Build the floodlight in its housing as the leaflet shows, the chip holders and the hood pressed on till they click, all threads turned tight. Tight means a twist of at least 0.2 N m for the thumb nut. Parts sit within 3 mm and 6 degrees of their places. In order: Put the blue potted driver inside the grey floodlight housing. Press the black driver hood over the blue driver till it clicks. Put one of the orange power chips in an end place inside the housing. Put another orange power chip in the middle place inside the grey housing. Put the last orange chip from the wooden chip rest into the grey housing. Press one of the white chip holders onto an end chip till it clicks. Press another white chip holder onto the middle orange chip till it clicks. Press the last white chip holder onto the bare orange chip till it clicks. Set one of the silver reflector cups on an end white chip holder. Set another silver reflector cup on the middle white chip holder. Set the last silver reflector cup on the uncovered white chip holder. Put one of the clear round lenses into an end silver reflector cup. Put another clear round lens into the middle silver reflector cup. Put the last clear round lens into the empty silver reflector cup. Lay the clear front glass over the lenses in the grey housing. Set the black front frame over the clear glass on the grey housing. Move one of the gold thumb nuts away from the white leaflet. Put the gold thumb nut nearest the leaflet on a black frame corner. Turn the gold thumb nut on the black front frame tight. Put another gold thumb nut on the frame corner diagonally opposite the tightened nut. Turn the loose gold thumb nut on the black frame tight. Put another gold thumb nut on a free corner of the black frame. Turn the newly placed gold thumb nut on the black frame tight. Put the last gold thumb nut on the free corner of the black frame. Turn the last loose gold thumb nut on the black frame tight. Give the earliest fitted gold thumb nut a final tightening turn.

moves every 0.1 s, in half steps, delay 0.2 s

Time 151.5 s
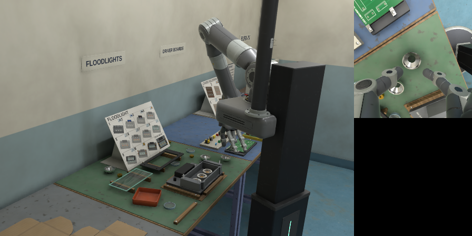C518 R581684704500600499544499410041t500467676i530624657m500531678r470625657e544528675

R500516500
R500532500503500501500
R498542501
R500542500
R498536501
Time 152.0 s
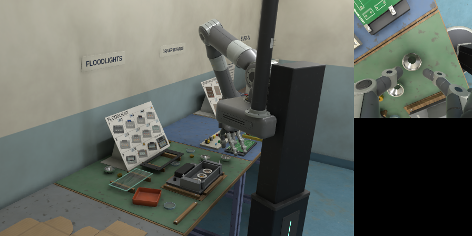C518 R580688704500600500545500410041t500467676i530624657m500531678r470625657e545530677

R500528500
R500522500
R500516500
hold
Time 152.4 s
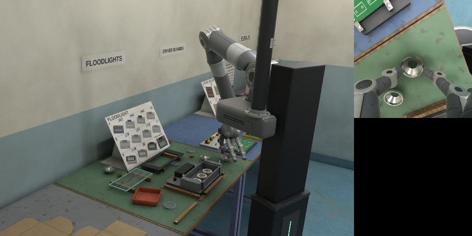C518 R580696705500600500544500410041t500467676i530624657m500531678r470625657e546537680

hold
R500500500
Rt500504500m500496500
Rt500505500m500495500
hold
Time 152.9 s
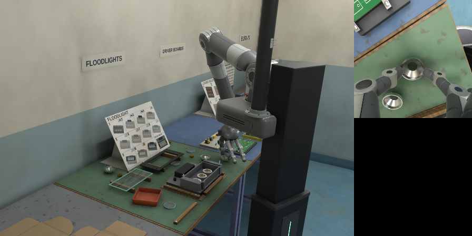C518 R580698705500600501544501410041t500467676i530624657m500531678r470625657e546539680

Rt500505500m500495500
Rt500505500m500494500
Rt500505500
Rt500501500m500494499
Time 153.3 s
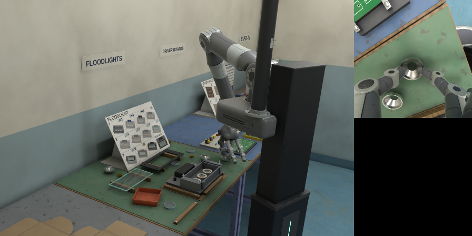C518 R580698705500600501544501410033t500472676i530624657m500528678r470625657e546539680

Rt500499500m500498500
Rt500503499i500499501m500494498r500499501
Rt500507498i500496503m500490497r500496503
Rt500509497i500493506m500486495r500492507
Ri500492506r500492507
Ri500492506r500492506
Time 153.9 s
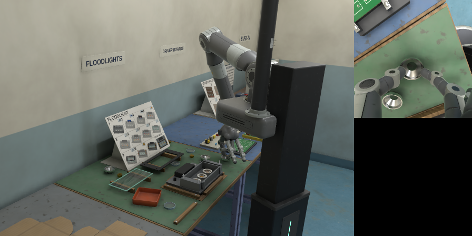C518 R580697705500600500544500410030t500473676i530624657m500526678r470624658e546539680

Ri500492506m500486496r500492506
Ri500492505r500492506
R500500500i500492505r500492505
R500490500i500492505
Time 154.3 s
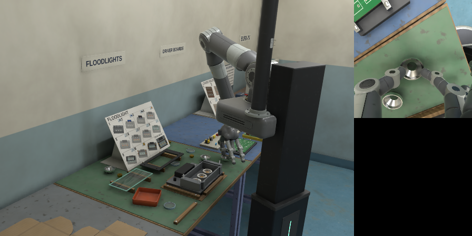C518 R580698705500600500544500410030t500473676i530614664m500526678r470614666e546539680

R499476498500498500500i500493504r500497502
R492466488500496500500i500494504r500495503
R485462476500492500500i500494504r500495503
R477456458500486500500i500494503r500497501
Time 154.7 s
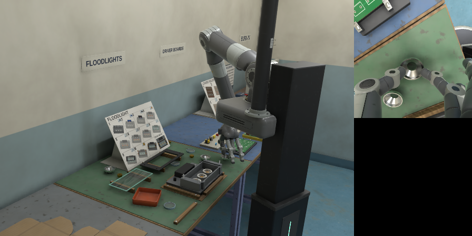C518 R580695704500600500545500411030t500473676i530605670m500526679r470606671e546537679

R468450444500482500500i500493504r500499501
R463448431499480498500i500494503r500498501
R457450423499476498500
R453454420500476500500r500501499
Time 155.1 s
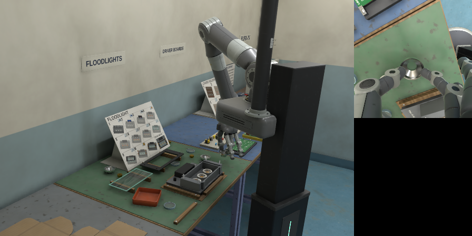C518 R575685696500600501553501415030t500473676i530598674m500526679r470602673e543525673

R453458416498476501500r500500499
R455466413498476501500r500499500
R452476412500476500500
R449490411499476498500r500495502
